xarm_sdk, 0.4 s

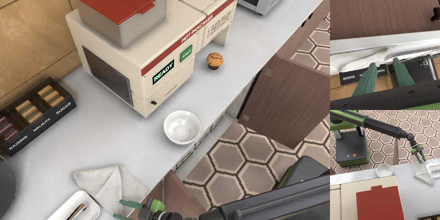R 740 800 38, 85 33 -41, -36 93 0, 36. Camera 503 858 953, 36 -42 -84, -75 -66 1
arm.set_servo_cartesian([740.1, 800.4, 37.5, -180.0, 65.7, -158.8])
arm.set_gripper_position(279)

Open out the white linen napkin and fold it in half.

arm.set_servo_cartesian([742.1, 800.9, 20.6, -179.6, 61.3, -158.5])
